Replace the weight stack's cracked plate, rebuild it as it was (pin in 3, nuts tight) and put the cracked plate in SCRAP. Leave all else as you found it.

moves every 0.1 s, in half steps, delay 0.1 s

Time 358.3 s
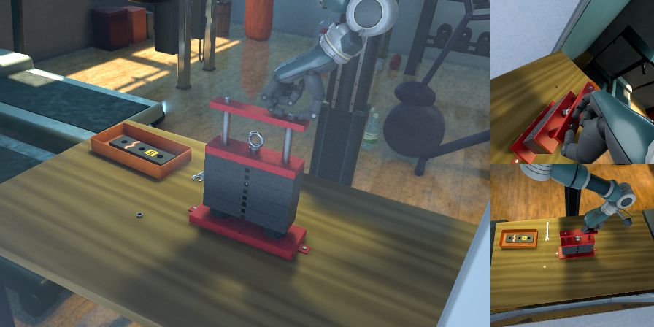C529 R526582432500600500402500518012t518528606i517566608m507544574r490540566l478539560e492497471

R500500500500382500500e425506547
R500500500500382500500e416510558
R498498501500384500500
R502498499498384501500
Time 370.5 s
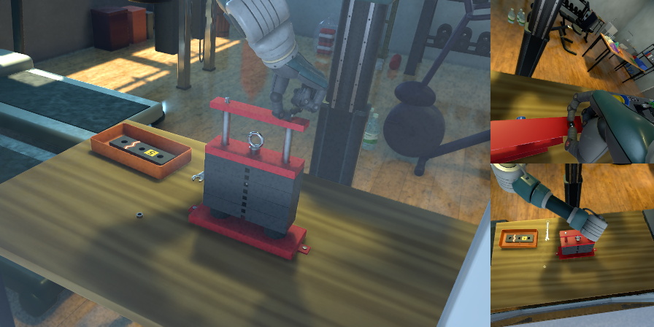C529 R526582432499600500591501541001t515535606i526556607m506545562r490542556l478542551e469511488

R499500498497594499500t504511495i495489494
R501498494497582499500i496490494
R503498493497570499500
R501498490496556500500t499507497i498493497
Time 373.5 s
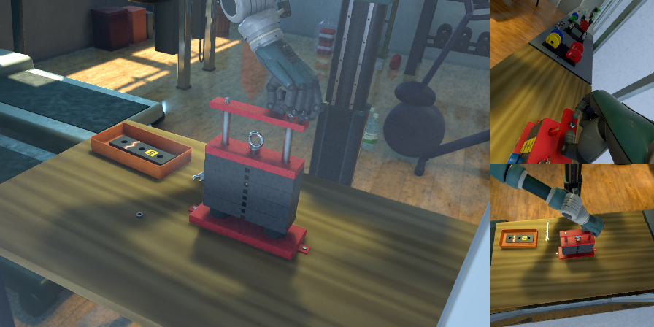C529 R526582432499600500583500444012t518528606i517566608m506543574r490540566l479539560e458498502

R503498501500476500500
R503498501500456500500
R504500502501428502500e513564480
R506500501501402502500
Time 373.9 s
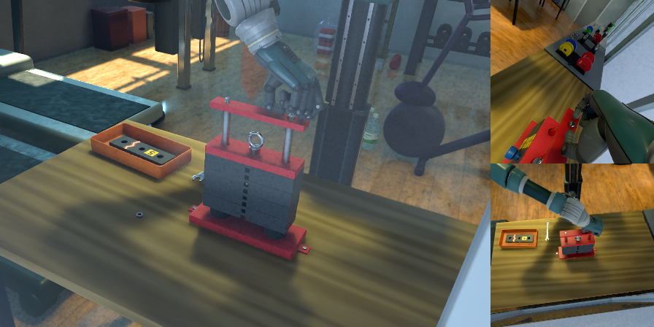C529 R526582432499600500594501466012t518528606i517566608m506543574r490540566l479539560e458503501

R504500500500390500500
R507500500500388500500
R506498501500388500500
R505498504500386500500
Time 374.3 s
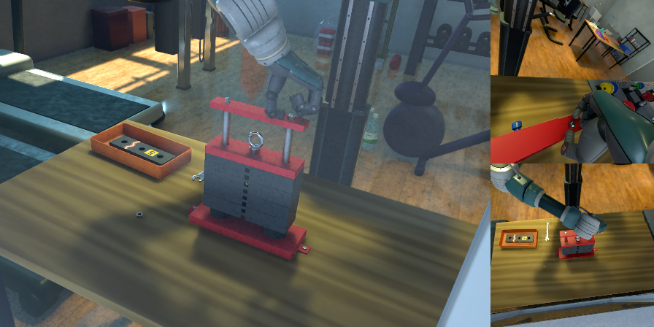C529 R526582432500600500591500543012t518528606i517566608m506543574r490540566l479539560e467512490

R502500503499386503500
R502500503499388503500
R501498502499388503500
R501498502499394503500
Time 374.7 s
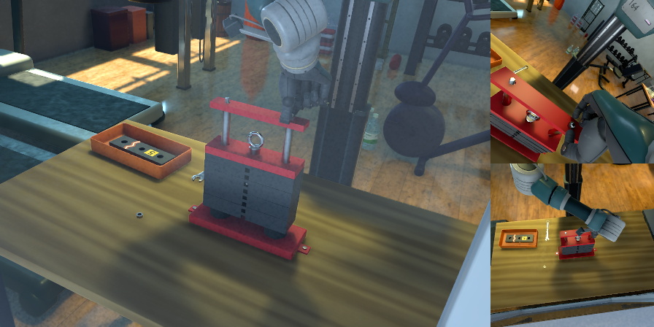C529 R527582433501600500530500595012t518528606i517566608m506543574r490540566l479539560e482513477

R501500502500432504500
hold
hold
R500498500
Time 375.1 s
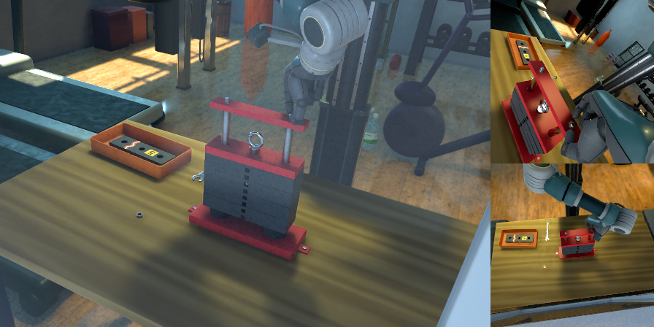C529 R527582433500600500490500600012t518528606i517566608m506543574r490540566l479539560e490511472

Rt500502500i501497500
Rt500504500i501495500
R504500502500504500500t500504500i501495500
R504500502500508500500t500503500i500495500
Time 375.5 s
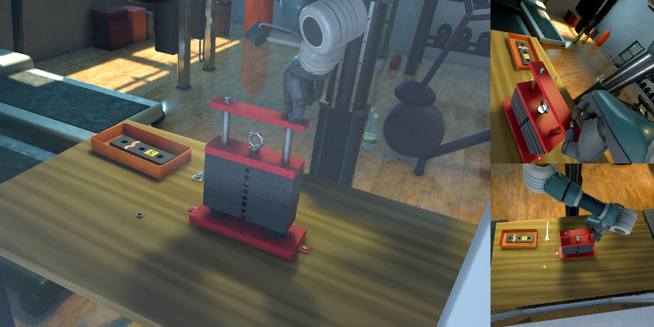C529 R526582433500600500491500600007t518531606i518563608m506543574r490540566l479539560e490510472

R503500501500508500500t500502500i500495500
R503500501498508501500t500502500i500495500
R501500502498510501500t500502500i500499500
R503500501500512500500t500503500i500500499
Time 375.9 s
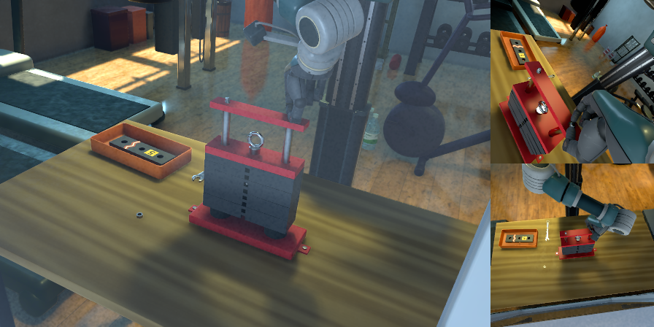C529 R526582433500600500498500600002t518534607i518558609m506543574r490540566l479539560e489511472

R503500501500514500500t500503500
R503500501500522500500t500502498i501495497m500500499r500500499l500500499
R503500501500532500500i501493497m500500497r500500498l500500498
R503500501500552500500r500500497e478504514
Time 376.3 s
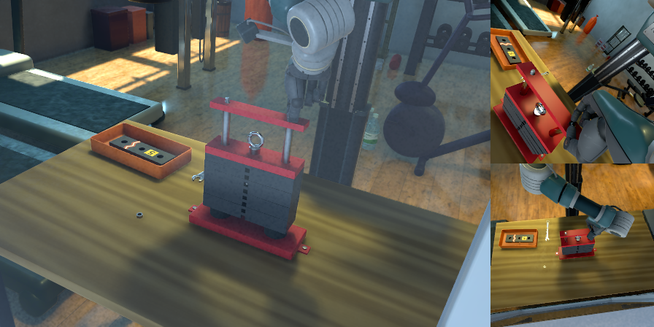C529 R526582433500600500511500599001t517535606i518559608m506544574r490540566l479539559e488511473

R502500499500572500500t501503498m500500497r500500497l500500498
R503500498500586500500t501504498m500500497r500500497l501500498
R502500499498594501500t501505498i501493497m500500497l501501498
R501500497498594501500
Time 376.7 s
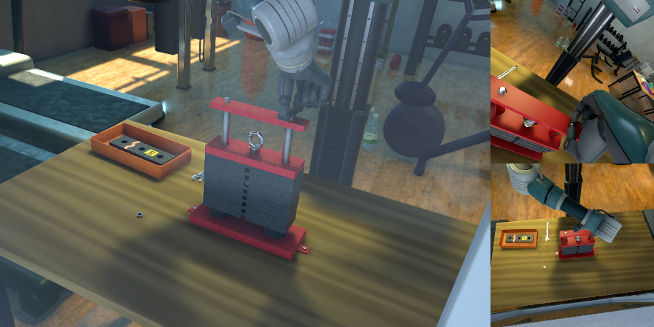C529 R526582433499600500560500580002t517534606i518559608m506544570r490540562l479539557e480512478

R501500497499590498500t502506497i501491496m500500497r500501498l500501498
R502500496499580498500t503507496i502490495r500501498
R503500493500570500500
R502500492498558501500t501508496i502490495m500501498r500501498l500501498
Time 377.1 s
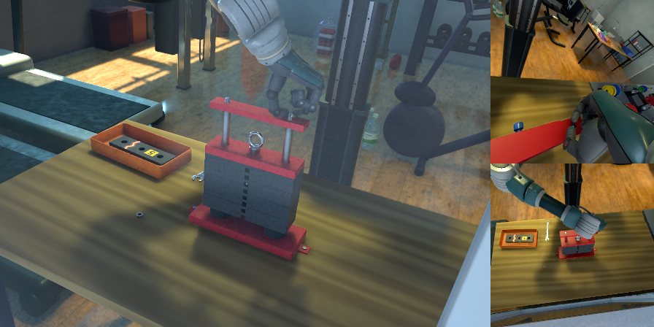C529 R526582434499600501597501525002t518534606i519558608m506544566r490541560l479540554e466513492

R500498493497544499500t501509496
R499498491497524499500t501510495i501490495m500501498r500501498l500501498
Rr500501498
Rt502511494i502488493m500500498l500500499
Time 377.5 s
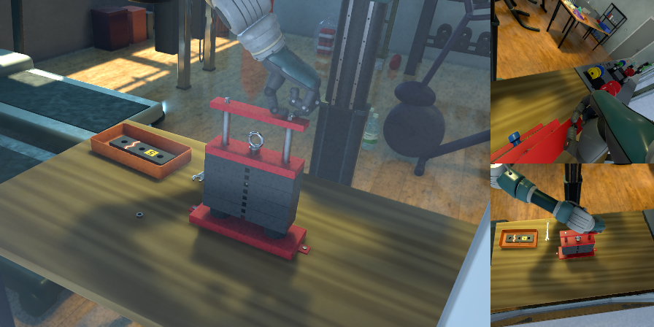C529 R526582434500600500600500505002t516534606i518557608m506545564r490542558l478541552e463512496

hold
Ri502489494r499501499l500500499
R500498486498498501500t502507497i502493496m500499502r500500501l500500501
R499498484498492501500t501500500i500502499m500499506r500499504l500500503
R499498484498476501500t501495500i499508499m500498508r500498508l500499505
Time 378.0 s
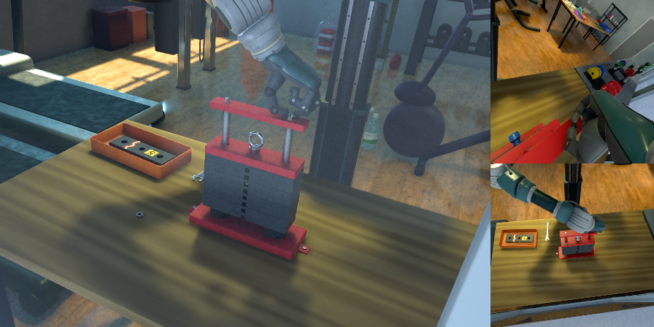C529 R526582434499600500600501508001t518534606i519558608m506544565r490542558l478541553e463512495

R500498486500458500500t500493501i499509500m500499508r500499504
R503496486500428500500i498508500m500500506r500500502
R507500500500402500500t500498500i499502500r500500502l500500502
R507498507500390500500e573494433
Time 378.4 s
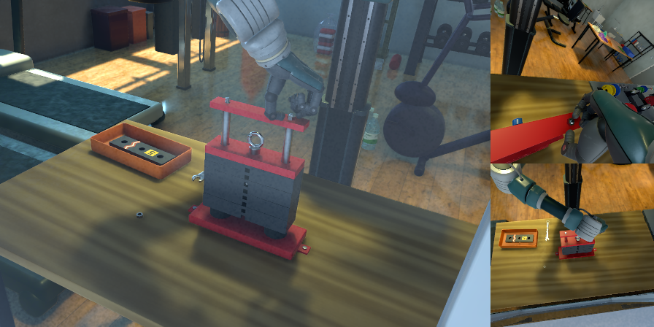C529 R526582431500600500589500546012t517528607i518567607m506543574r490541563l478540556e469513488

R505498508500386500500
R503496505498386501500r500500502l501500501
R502498503499386503500r500499501
R502500503501388502500r500499501l501499501
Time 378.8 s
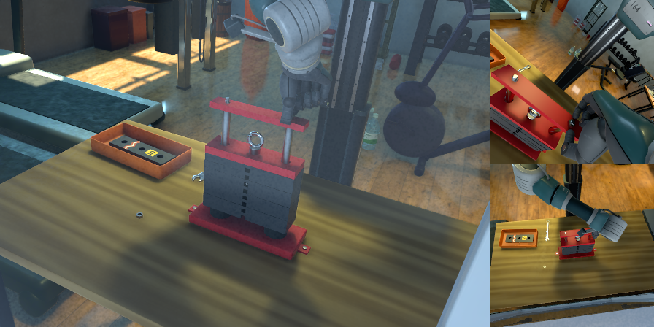C529 R526582432501600499527501596011t518528606i517566607m506543574r490541565l478540558e484512476

R502500503501388502500
R500498504499386503500
R500498504499394503500l500499501
R502498503501434502500
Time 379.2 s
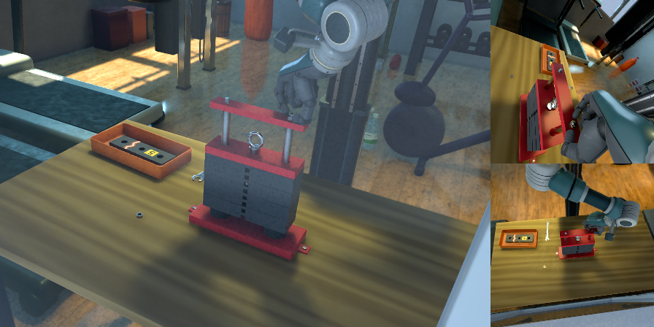C529 R526582432500600499448501585011t518528606i517566607m506543574r490540566l479539559e492508470

hold
hold
R503500501500500500500
R503500501
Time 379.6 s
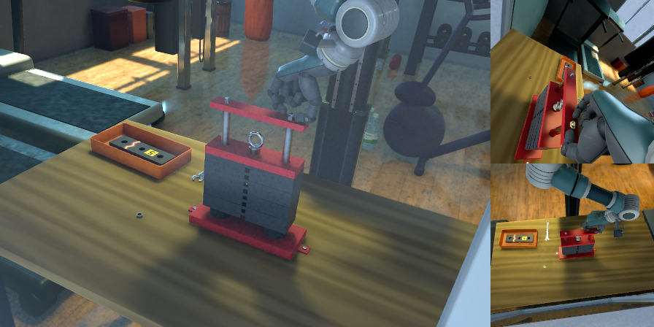C529 R526582432500600500432500574011t518528606i517566607m506543574r490540566l479539560e494506470

hold
Rt500503500i500498500
R502500503500502500500t500505500i501496500
R503500505500504500500i501495500
R502500503500508500500i501495500
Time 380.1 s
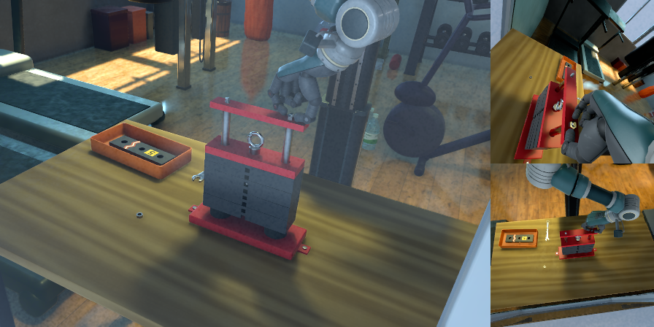C529 R526582432500600500433500574007t518532606i518563607m506543574r490540566l479539560e493506470

R504500502500510500500i500495500
R503500501500510500500t500501500i500495500
R503500501500508500500t500502500i499500500
R504500500498510501500t500503500i500501500
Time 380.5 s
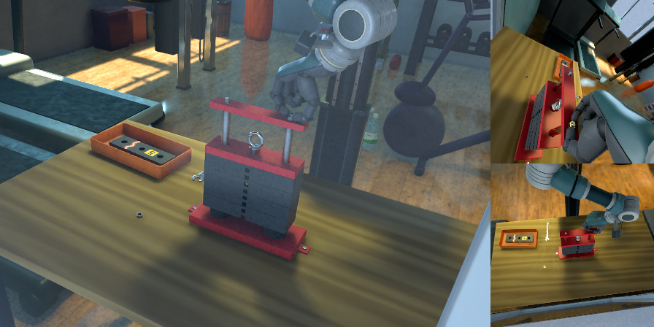C529 R526582433500600500438500578002t518534607i518559608m506543574r490540566l479539560e493506470

R504500500498514501500t500503500
R504500500500522500500t500503500
R504500502500532500500t500501500
R503500501500552500500t501501498i501496498m500500499r500500499l500500499
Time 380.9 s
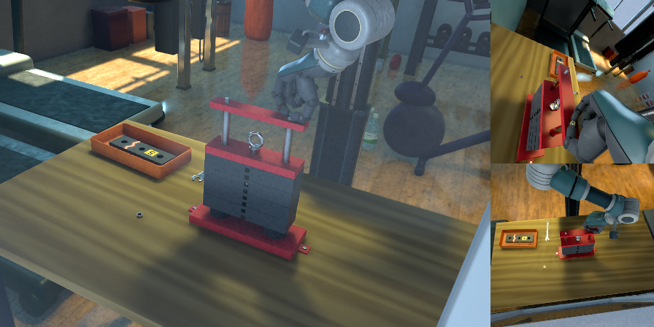C529 R526582432500600500446500584001t518536607i518561608m506543574r490540566l479539560e493507470

R503500501500572500500t501502498i501495498m500500497r500500498l501501498
R503500501500586500500r500500497l501500497e480518510
R504500500500594500500t501504498i501494497m500500497r500500497l501500497
R506500499500592500500t501505497i501493497m500500497r500500497
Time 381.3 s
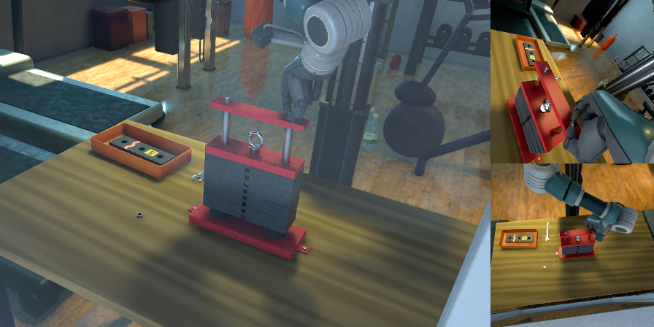C529 R526582432500600500492500600002t517535606i519561608m506543572r490540564l479539558e490510472

R503498498500586500500m500500497l500501498
R502498499500578500500t501506497i501493497m500500497r500501498l500501498
R500500500500570500500t501506497m500500497r500501498
R500500500498556501500t501507497i501492496r500501498l500501498
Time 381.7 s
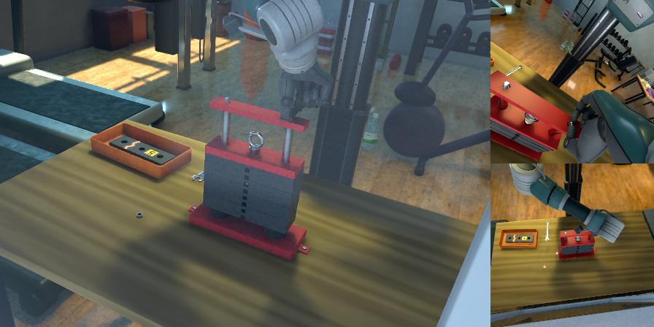C529 R527582432500600500553500585001t518536606i519560608m507543568r490540561l479540555e481513478

R500500500498540501500i501491495m500501498r500501498
R500500500500522500500t502509496i501490495m500501498r499501498l500501498
Rt503509495m500501498r499501498
hold
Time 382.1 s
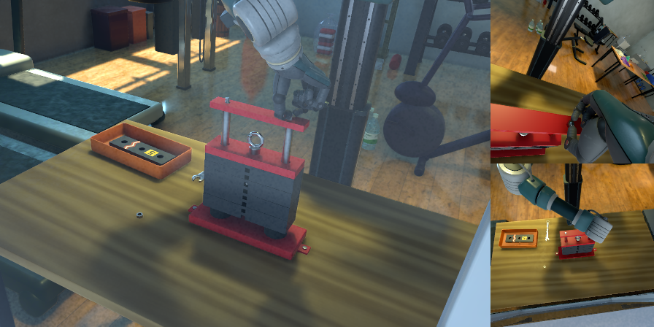C529 R526582432500600500577500564001t516536606i519560608m507544565r490541559l479541553e475514483

hold
Rt501505497i501494497
Rt499500500i500499500
R501502502498500501500t500499500i500501500
Rt500498500i500502500
